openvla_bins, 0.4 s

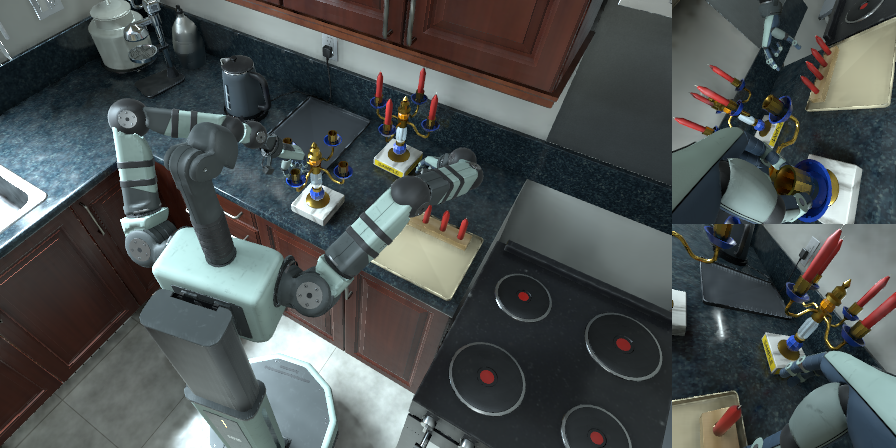R 262 -128 1403, -24 63 74, -12 -78 62, 74, tips 12 -4 104, 20 83 105, 5 83 105, -8 34 55. L -116 -143 1350, 2 62 79, -90 35 -26, 13, tips 12 -21 104, 12 -57 105, 5 -37 53, -8 -36 48. Base. Camera 1212, -1 -62 -78

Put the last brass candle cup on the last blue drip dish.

128 128 128 128 128 128 235 128 128 128 128 128 128 128 128 128 128 128 128 128 130 130 128 128 128 0 128 128 128 128 128 128 128 128 128 128 128 128 128 128 128
